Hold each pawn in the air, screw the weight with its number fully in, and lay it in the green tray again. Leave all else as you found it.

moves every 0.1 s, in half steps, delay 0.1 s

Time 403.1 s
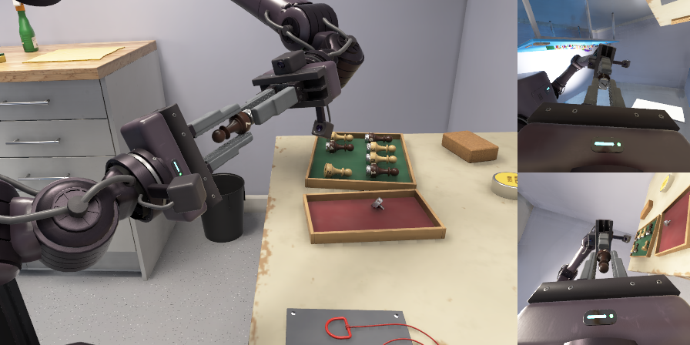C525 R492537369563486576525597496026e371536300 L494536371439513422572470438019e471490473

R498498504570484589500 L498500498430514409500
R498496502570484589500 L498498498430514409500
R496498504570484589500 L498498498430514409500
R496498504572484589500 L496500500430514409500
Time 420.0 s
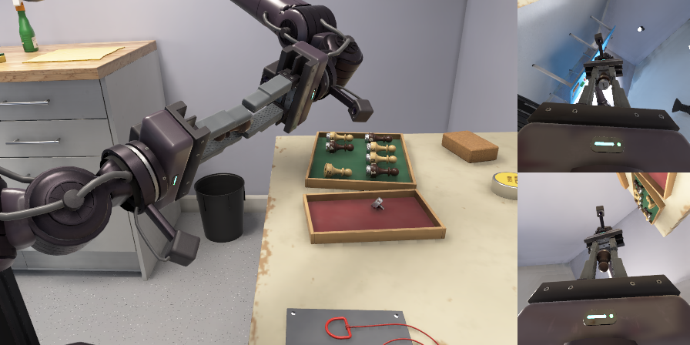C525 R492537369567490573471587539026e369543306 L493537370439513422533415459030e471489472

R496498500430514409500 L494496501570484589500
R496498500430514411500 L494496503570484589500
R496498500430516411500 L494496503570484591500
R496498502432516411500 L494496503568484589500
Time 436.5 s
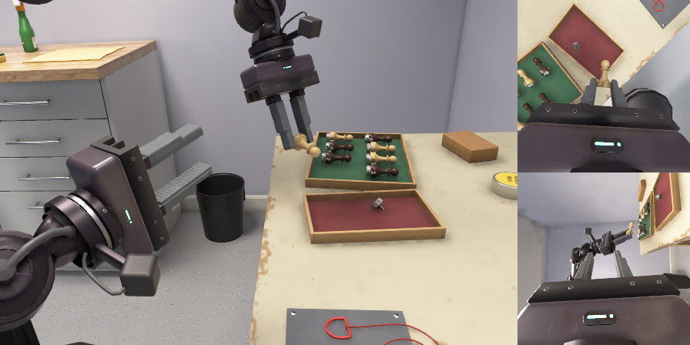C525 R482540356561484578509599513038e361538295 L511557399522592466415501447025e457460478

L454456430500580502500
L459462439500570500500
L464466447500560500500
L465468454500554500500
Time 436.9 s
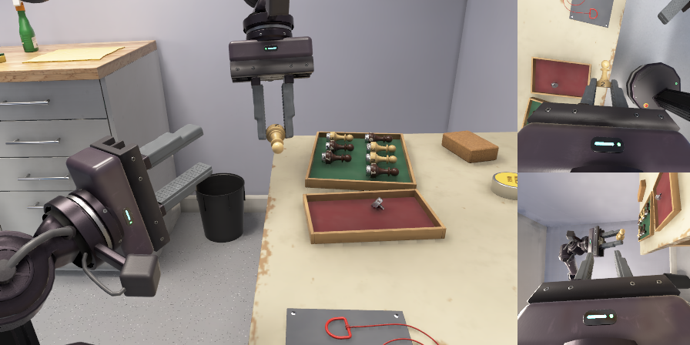C525 R482540356561484578509599513038e361538295 L502549385500592460400501501025e463464475

L471470458500550500500e537502462
L472474463500546500500e522452450
L470474460500544500500e515432443
L472474461498542500500e513442443
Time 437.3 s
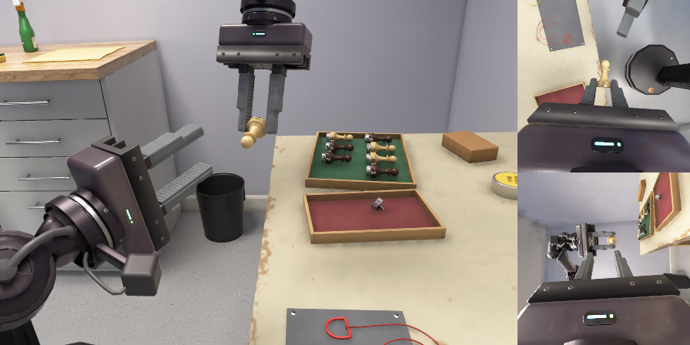C525 R482540356561484578509599513038e361538295 L496543376485592464408500538025e469463468

L474476465498540502500
L479480473500532500500
hold
L494496497
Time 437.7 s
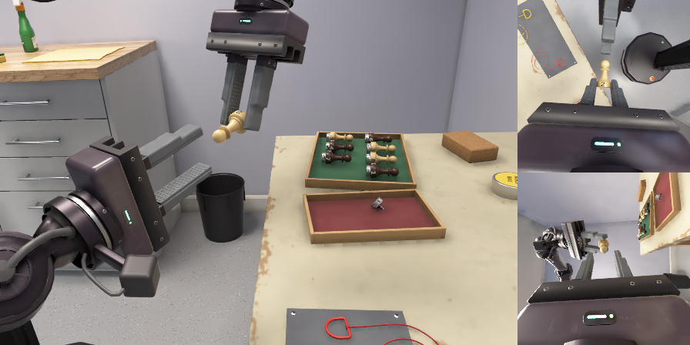C525 R482540356561484578509599513038e361538295 L491539368476592469421500561025e471452456

L498498502498500502500
L498498502
hold
R503496506
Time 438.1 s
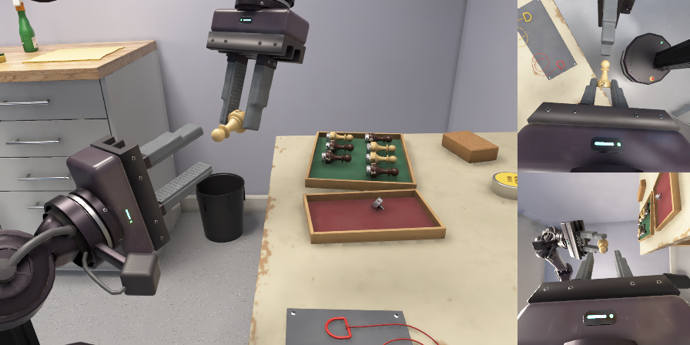C525 R482540356561484578509599513038e361538295 L491539368475591468421500561025e471452456

R514492520498500500500
R522488535
R529488542498500500500
R529490542
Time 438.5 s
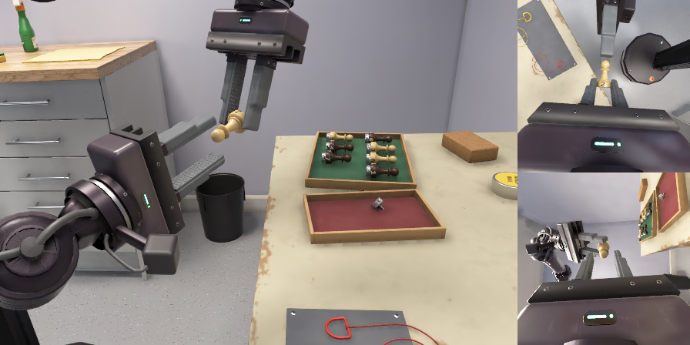C525 R486538362560485578509599512038e365538297 L491539368475591468421500561025e471452456

R524490535
R517494526
R508496515
R501498506500500500462
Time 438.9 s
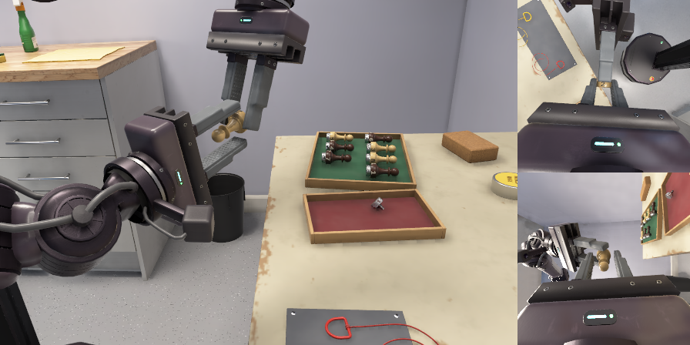C525 R492537369560485578509599511038e372537302 L491539368475591468421500561025e471452456

hold
hold
hold
hold
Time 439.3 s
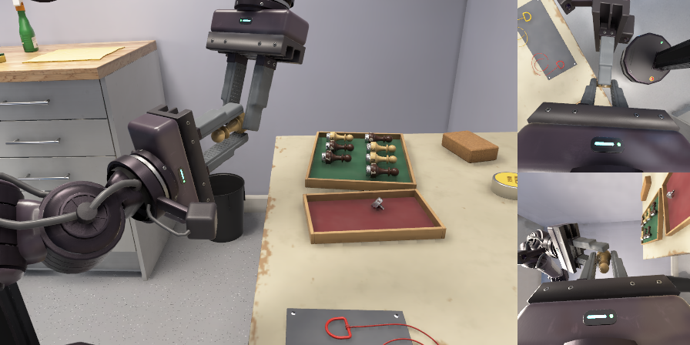C525 R492537369560485578509599512026e372537302 L491539368475591468421500561025e471452456

hold
L498498500500500498512
hold
hold
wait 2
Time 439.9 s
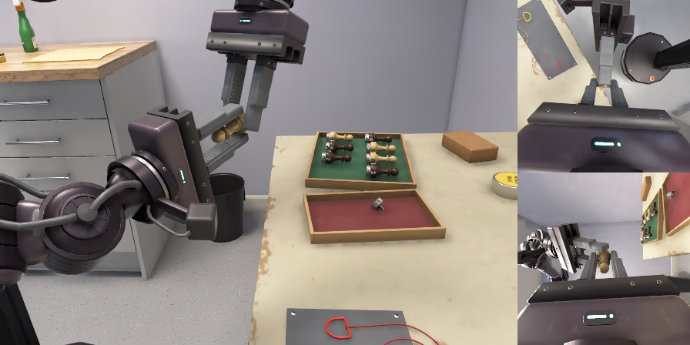C525 R492537369560485578509599512026e372537302 L491539368476592468421500561028e471452456

L496496502
hold
hold
hold
L514492520
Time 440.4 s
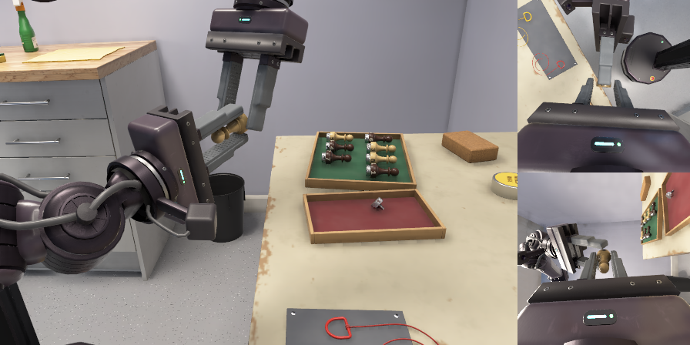C525 R492537369560485578509599511026e372537302 L491538368476592468421500561037e471452456

L530490540500496500500
L537500543500482500500
R498496502498500500500 L544520539500466500491
R498498502495500495500 L558540539498442498500
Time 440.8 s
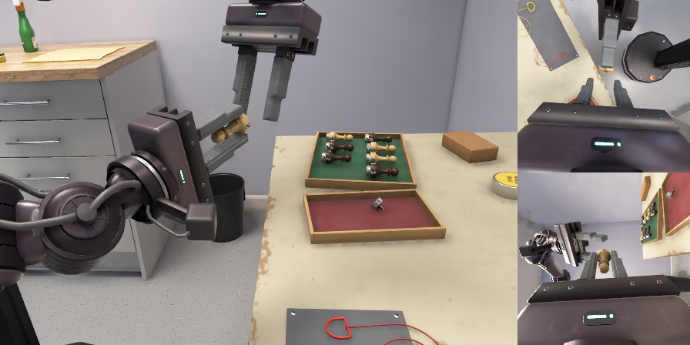C525 R492537369560485578509599511026e372537302 L497538375478592467417500556037e470454460

R496498500491502487500 L568556540498422498500
R496498500477506469500 L570564540498416498500
R496498500461510451500 L572564541500414498500
R496498500455510440500 L572562539500414498500
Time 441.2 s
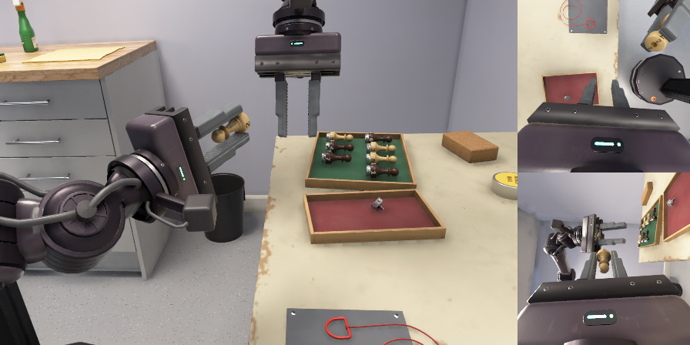C525 R492537369560486579521598501026e372536301 L512550383498591459400501507028e469469471

R496498498451510436500 L572562541498414496500
R498498498451512436500 L574564541498414496500
R498498502451512434500 L572560541498416496500
R498498502451512434500 L558550535500432498500
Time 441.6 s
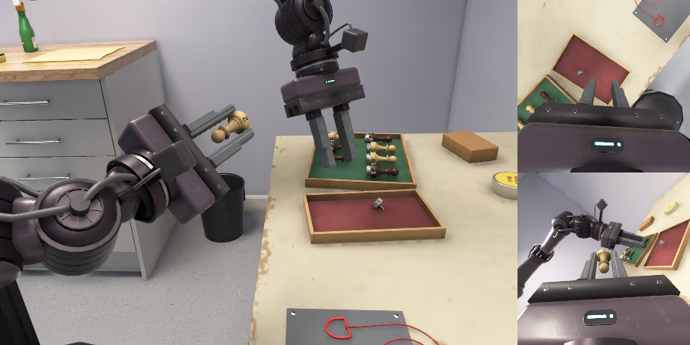C525 R492537369560486579561571466026e373531297 L529564392524591466417502445028e469477473

R496498500449512436500 L539534525500450498500
R496498500449512436500 L518516514500472498500
R496496500451512436500
R496496502451512434500
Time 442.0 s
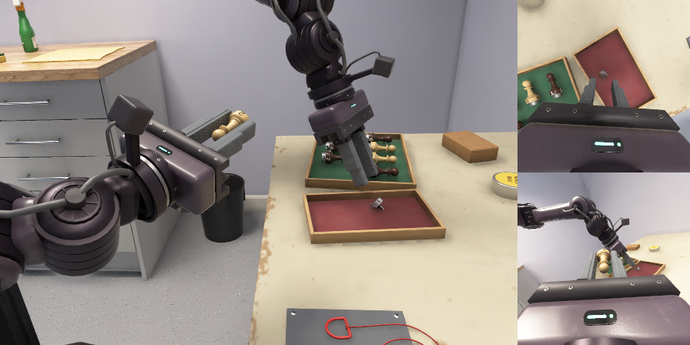C525 R492537369560486578580516442026e375526294 L538573397536590477443502418028e471489472

R496498502451512436500
R498500500451512436500
R498498500451510438500
R496498500462508449500
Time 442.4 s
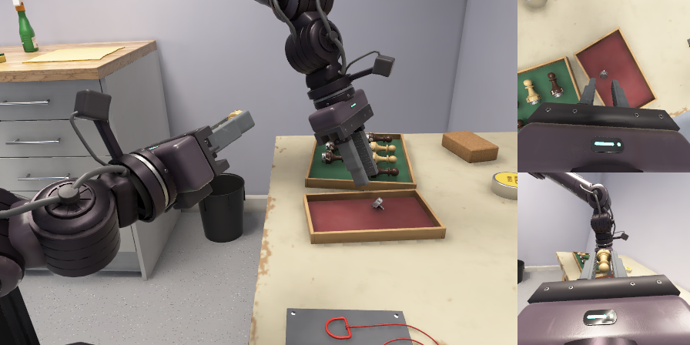C525 R492537369561486578566455440026e378521293 L538572397537590478444502417028e471490472

R496498502474506465500
R496498502486504482500
hold
hold
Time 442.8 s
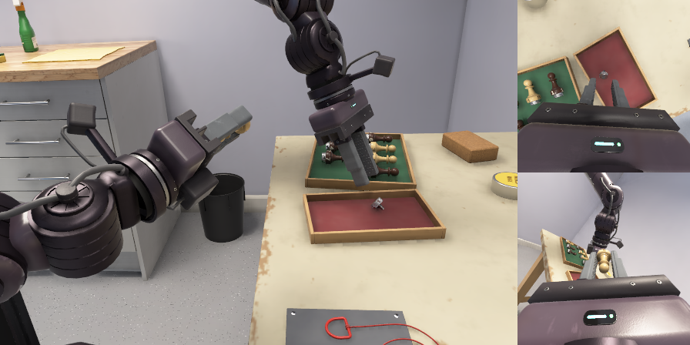C525 R492537369560486578547427450026e379518292 L539572397537590478444502417028e471490472

L504516496500502498500
L513534493
L515540492
L513536491
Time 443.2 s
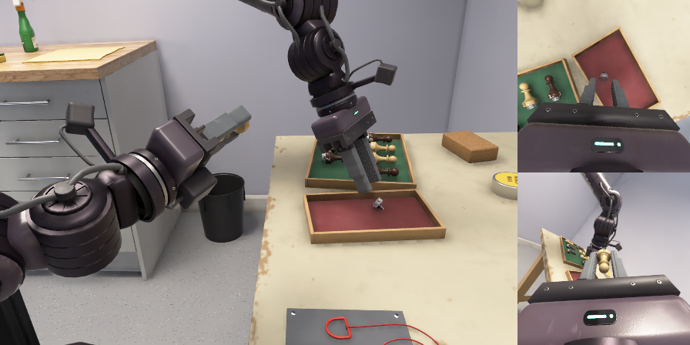C525 R492537369561486578547427451026e379518292 L540576396537590477443503418028e472495471

L507524493
L500512498500500500471
L498502500
hold
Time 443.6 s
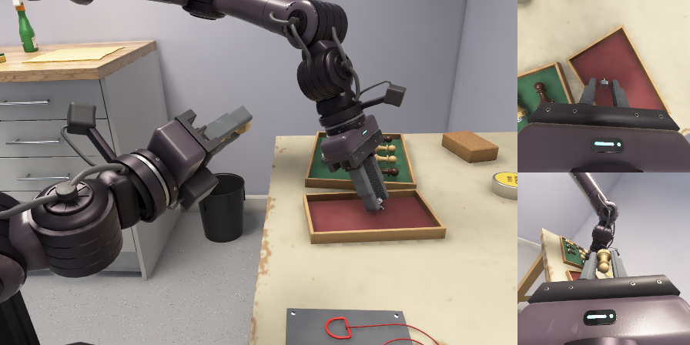C525 R492537369561486578547427450026e379518292 L543583395537590477443502418028e472503468

hold
hold
hold
hold
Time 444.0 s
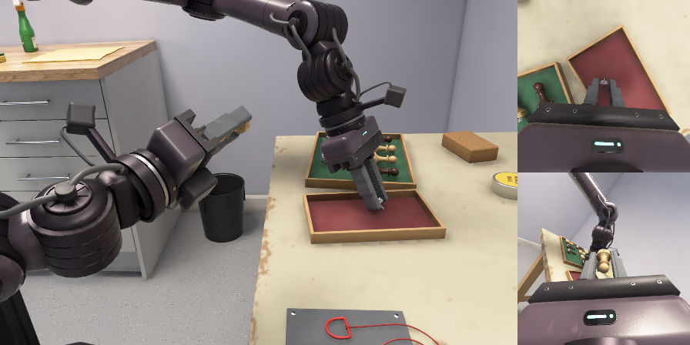C525 R492537369561486578547427450026e379518292 L543583395537590477443502418018e472503468

hold
L496472502
L490448499498506498500
L471434489490528497500
L446432478482552498500e485360524
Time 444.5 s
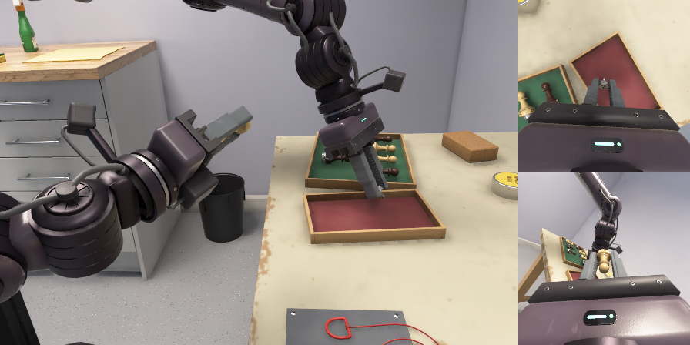C525 R492537369560486578547427450026e379518292 L541576394536589474439502421018e472499470

L427428471476572499500e477350511
L415426470474582499500e466392512
L413426470472584497500
L415426468470584499500
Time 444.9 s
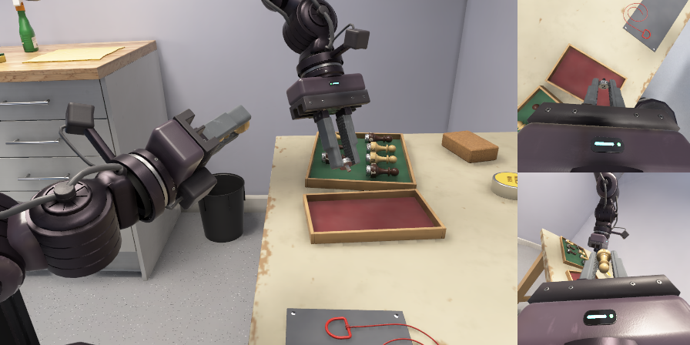C525 R492537369561486578547427450026e379518292 L526560388515582445407493464018e467470473

L415426466470586499500
L415426466472586497500
L415428468472584497500
L419432468474578499500
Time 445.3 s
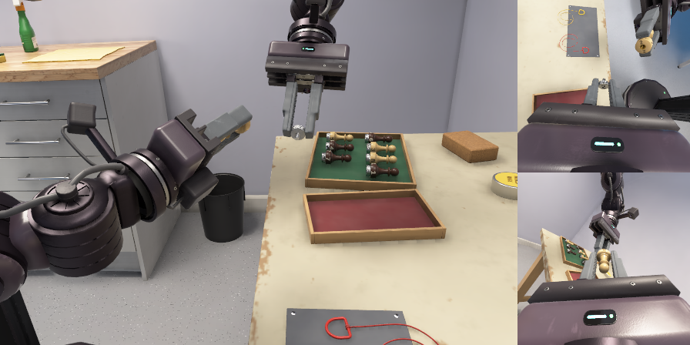C525 R492537369560486578547427451026e379518292 L508545380475569432404494528018e464463473

L439450473482556500500
L458472479488532501500
L476488485
L487496492498504500500
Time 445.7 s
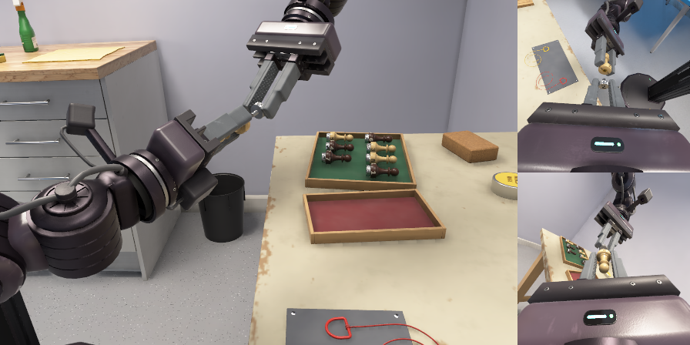C525 R492537369561486578547427450026e379518292 L496536375452561437420500561018e468461468

L492498497
hold
hold
hold
hold
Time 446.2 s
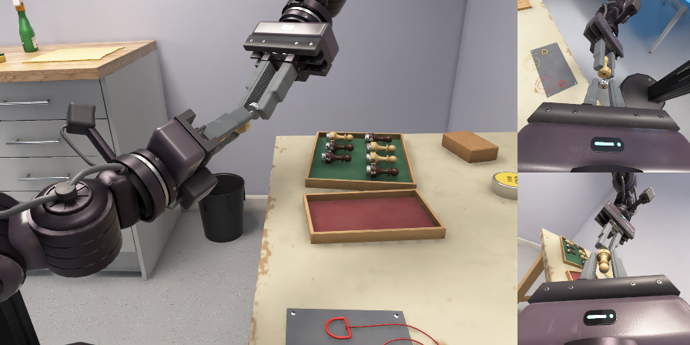C525 R492537369561486578547427450026e379518292 L496536374451561437421500561018e469461467

hold
L496498502
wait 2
L490500497498498500500
L487500490496498502500
L489500491
L491500493
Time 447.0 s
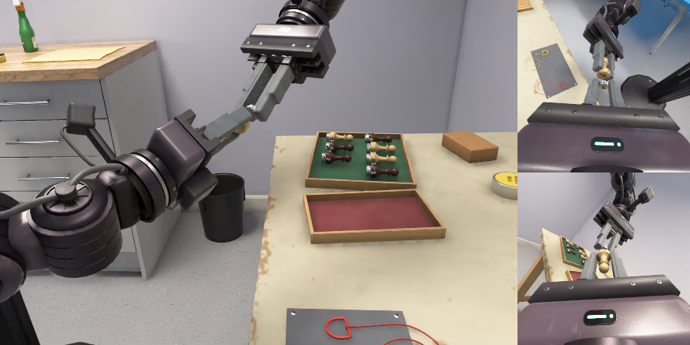C525 R492537369561486578547427450026e379518292 L495536373451559436420501561018e468462468

L493498495
L492498497
L492498497
R498498500505498505500
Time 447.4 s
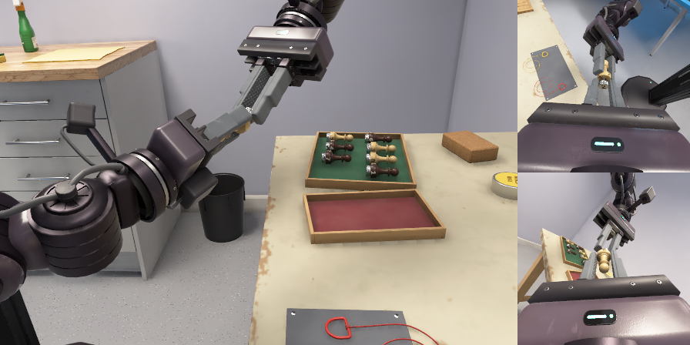C525 R492537369560486578547427451026e379518292 L494537371451559436420500561018e469463468

R498498502530494538500
R498498502556488573500 L492498499
R498498502566486586500 L492498499
R498498504570486591500
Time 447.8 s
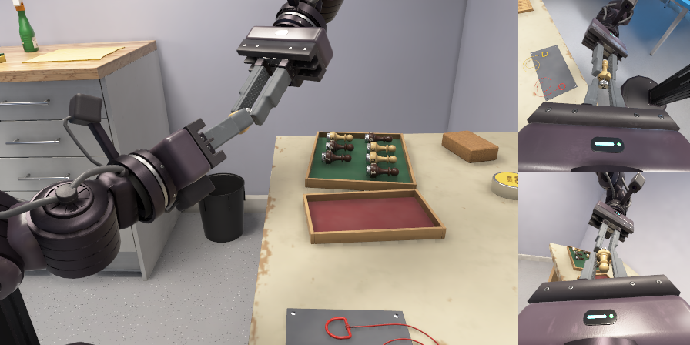C525 R492537369560486578567455441026e377521292 L494537371452559436420500560018e469463468

R500498504572486591500
R500498502572486591500
R498498502570486591500
R498498504570486591500
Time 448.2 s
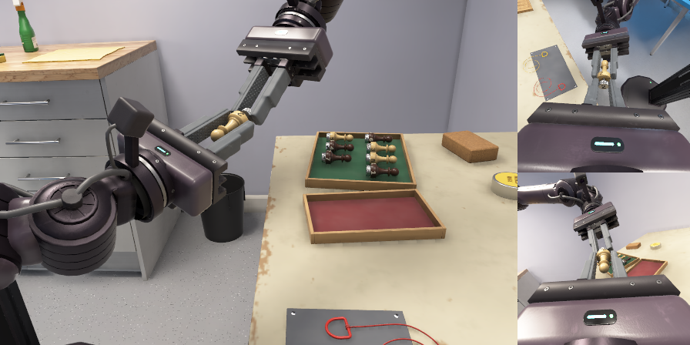C525 R492537369561486578576539448026e374528295 L494537371452559436420500561018e469463468

R498498504572486591500
R498498504572484593500
R498498504570484591500
R498498504570486591500
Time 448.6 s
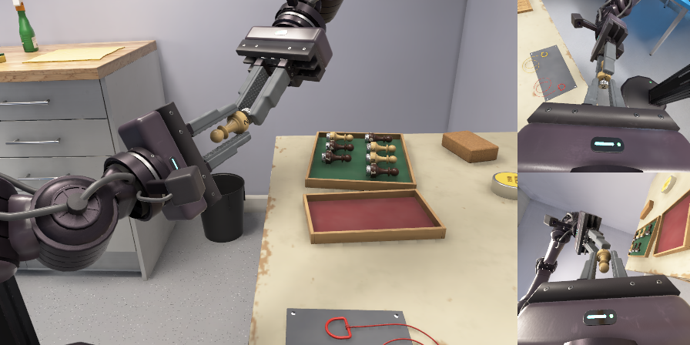C525 R492537369561488578529595492026e372535299 L493537371451559436420500561018e469463468

R498498504570486591500
R498496504572484591500
R500496502572484591500
R500498502572486591500
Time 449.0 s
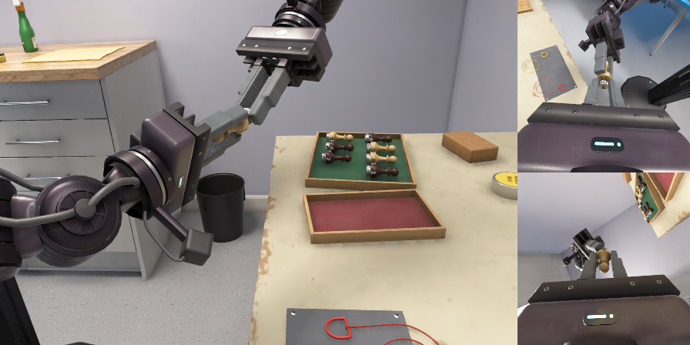C525 R492537369561489579461582542026e372540306 L493537371451559436420500561018e469463468

R498498502570486591500 L494500499
R498496502570486591500
R500496502572486591500
R500498502572486591500
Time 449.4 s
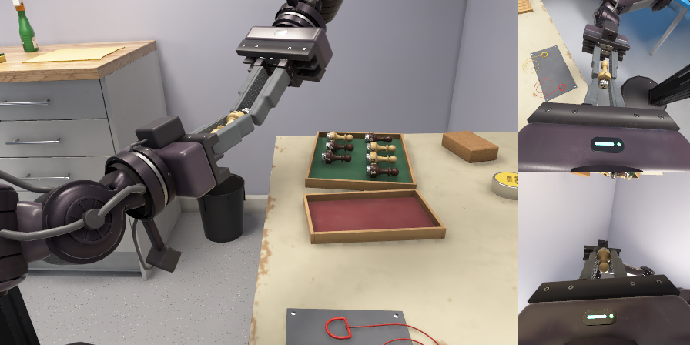C525 R492537369560489580421509561026e373544313 L493537371451559436421501561018e469463468

R500498502570486591500
R500498502570486591500
R500498502570488591500 L496498502
R498498502566488586500e507502523 L497498506
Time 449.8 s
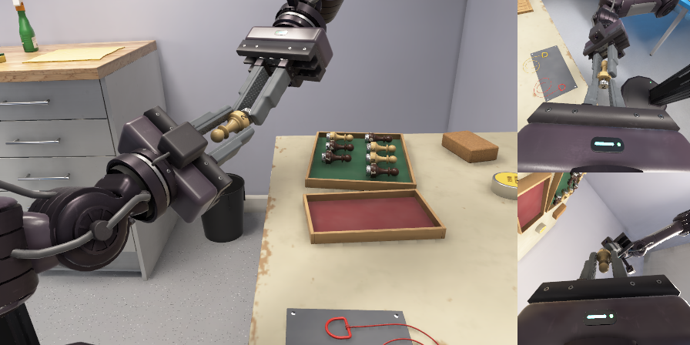C525 R492537369559487580438430535026e376546321 L493537371451559436420501561018e469463468

R498498502542492553500 L499498508
R498498500514498518500 L499498506
L499498506
hold
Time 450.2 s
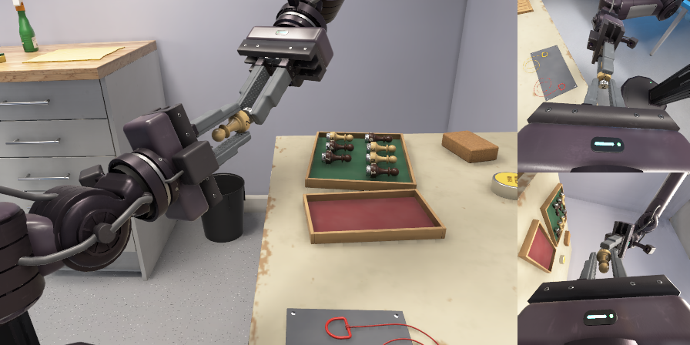C525 R492537370559486579471404505026e376547325 L494537372451559436420501561018e469463468

hold
L496498502
hold
L496498502500500500500
hold
L496498502
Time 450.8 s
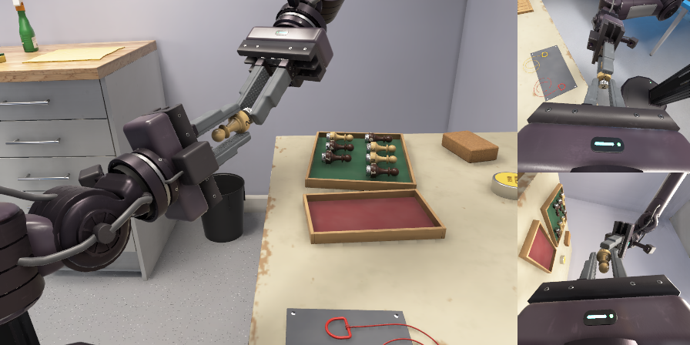C525 R492537370559487579471404505026e376547325 L494537371451559435420501561018e469463468

hold
hold
hold
L496498502500500500512
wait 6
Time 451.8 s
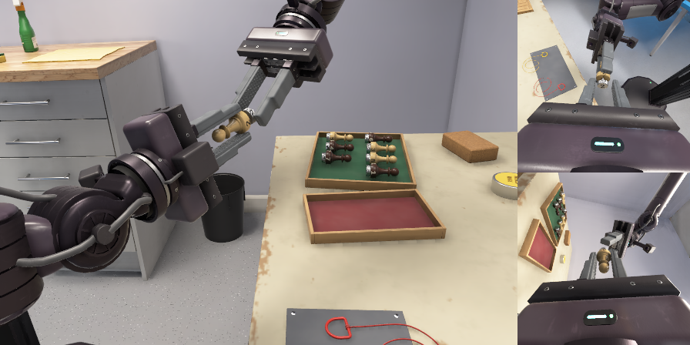C525 R492537369560486579471404505026e376547325 L494537372451559435420500561030e469463468

R496498500483504476500 L498496502509484525500
R496498500453510438500 L500496504523460565500
R498498502435514416500 L500498504530448590500
R498498502430514411500 L498498504533448596500
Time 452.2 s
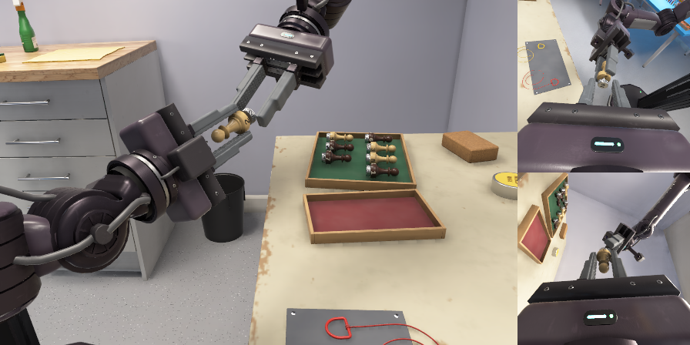C525 R492537369560486579452415522026e375547322 L494537372448552433415476548030e470469470

R496498500437514418500 L494498501534458591500
R494496499446512429500 L492496499531470582500
R496498500451510436500 L492496501527476576500e502526500
R496498500453510438500 L492496503526480570500e498506504
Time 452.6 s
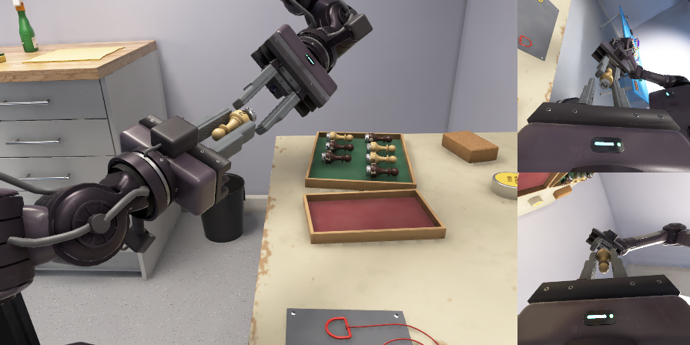C525 R492537369560488579421477556026e374545315 L495537372442531425444417509030e471486472

R496498500453510440500 L491496505528484568500e500510502
R496498502453510440500 L492496501530484570500e500514500
R498496500448512431500 L494498501542484575500
R496498500439514418500 L496496502557484583500
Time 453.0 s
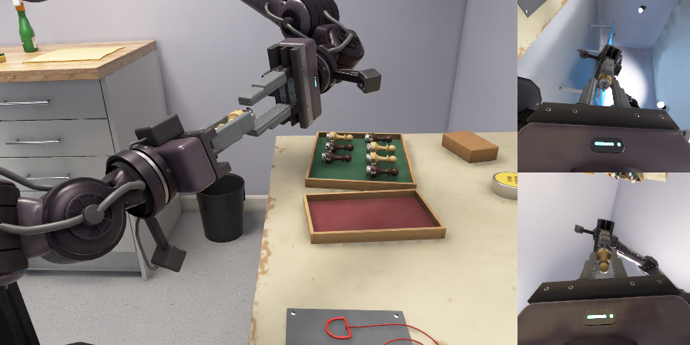C525 R492537369560489579428535560026e373542309 L494537372439516422495401484030e471488473

R496498500432514411500 L494500503566484588500
R496498500430516411500 L494498501568484589500
R496498502432516409500 L496496500568486589500
R496498502432514409500 L496498502568486589500
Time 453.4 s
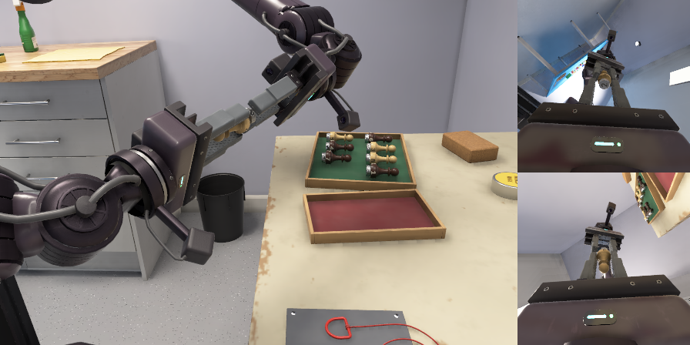C525 R492537369561489578477592531026e372538303 L494537372440513421556436447030e470488473

R498498500432514409500 L496498502566486586500
R498498500430514409500 L496498502566484586500
R498498500430516411500 L496496502568484589500
R496498500432516411500 L494496501568486589500
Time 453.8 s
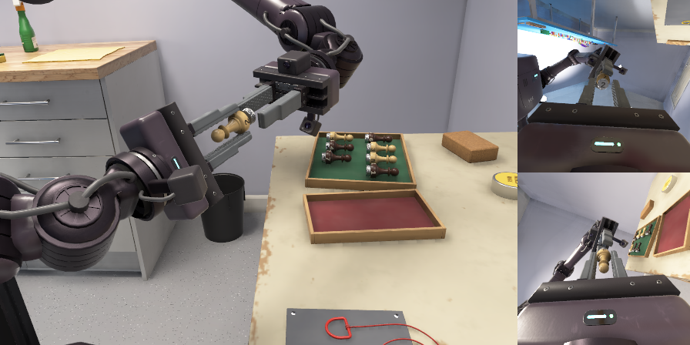C525 R492537369561487578545587479026e373532297 L494537372440513421580515442030e470488473

R496498500432514409500 L494498501568486589500
R498498500432514409500 L496498502568484591500
R498498502430514409500 L496498502570484591500
R496498502430516411500 L496498502570486591500
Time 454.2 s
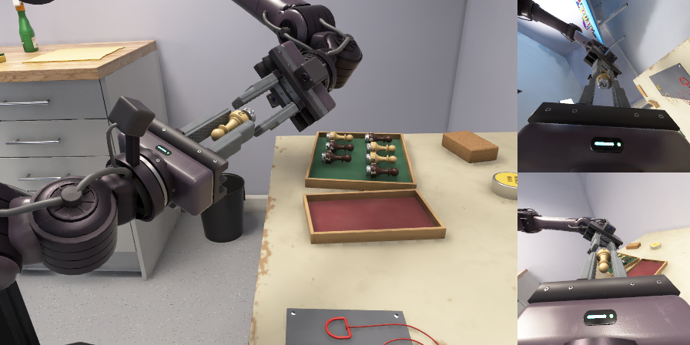C525 R492537369561486578579519441026e375525294 L494537372440513421548585478030e470488473

R496498500432516411500 L496498502559488579500
R496498500432514411500 L494496501547490562482
R498498500451510436500 L494496501528494535500
R498498502481504474500 L496498502511496513500
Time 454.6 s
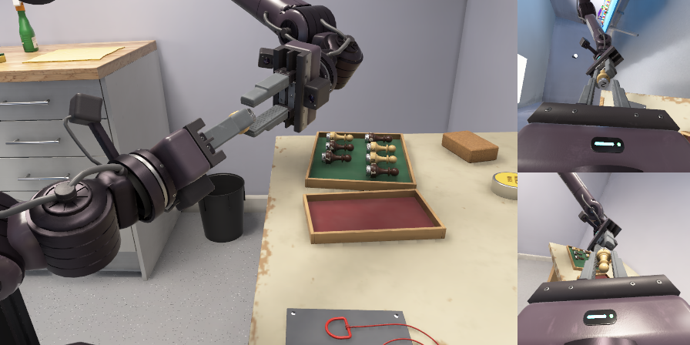C525 R492537369561486578556437446026e379517292 L494537372439513422491597523030e470488473

hold
hold
hold
L496498502498500498500
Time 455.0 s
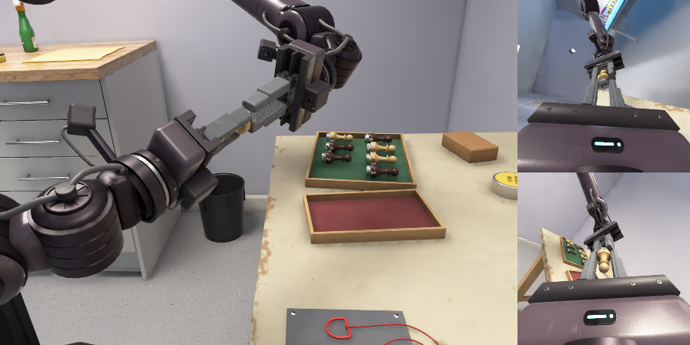C525 R492537369560486578547427451026e380516292 L494537372440513421485595527019e470488473

R496496500521496527500 L496498502479506471500
R496496500551490564500 L494498499451512434500
R496498500567486584500 L494498499436514414500
R496498502570484589500 L494498501432514409500
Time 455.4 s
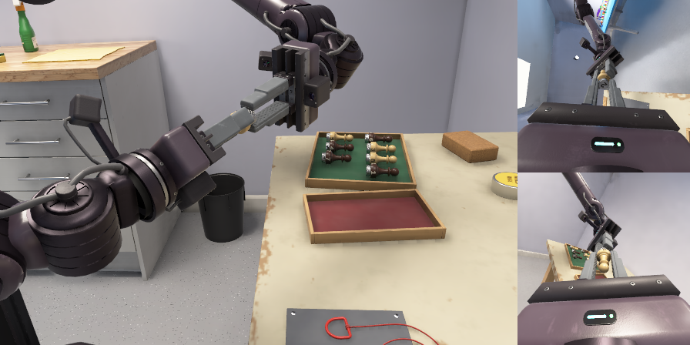C525 R492537369561486578564450441026e378519292 L494537372439513421509599509019e470488473

R496498502570484589500 L494498501432514409500
R496498502570484589500 L494498501432514409500
R498498502568486591500 L494498499430514407500
R498498500568486591500 L496498500430514407500
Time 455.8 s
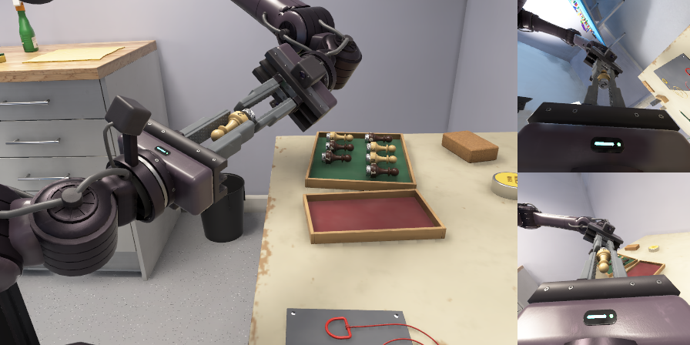C525 R492537369561486578577534446026e375527294 L494537372440513421566563459019e470488473

R496498502570486589500 L494498499432516409500
R496498502570486589500 L494498499432514409500
R498496502568484589500 L496498502430514409500
R498496502568484589500 L496498502430514407500
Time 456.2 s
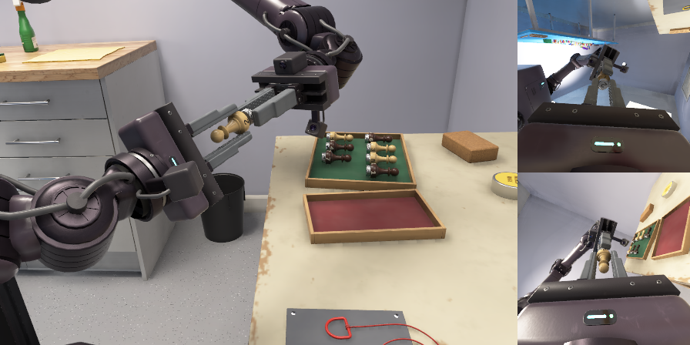C525 R492537369562487578533594489026e372533298 L494537371439513421576480438019e471488473

R498498502570486589500 L496498502432514409500
R496496502570486589500 L494498501432514409500
R496496502570484589500 L494498499432514409500
R496496500570484589500 L494498499432514408500
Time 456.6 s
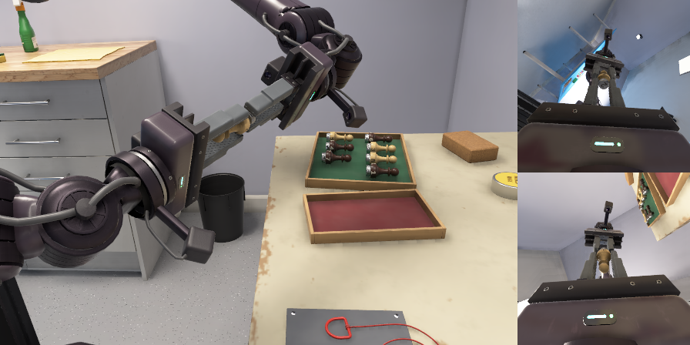C525 R492537369561488578466585540026e372539305 L494537372440513421530412463019e471488473

R498496502568484589500 L496498502432514408500
R498496502568484589500 L496498502432516409500
R498496502570484589500 L494498501432516409500
R496496502570484589500 L494498503430514409500
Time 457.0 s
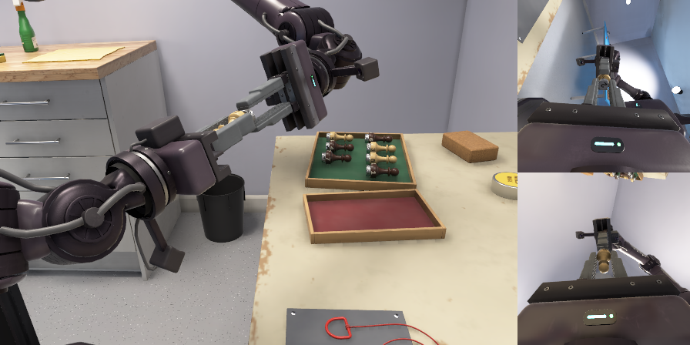C525 R492537369560488579422515561026e373543312 L494537371439513421462408514019e471488473

R496496502570484589500 L494498503430514409500
R496496502570486589500 L494498503432514408500
R498496502570486589500 L494498501432514408500
R498496502570484587500 L494498501432516409500
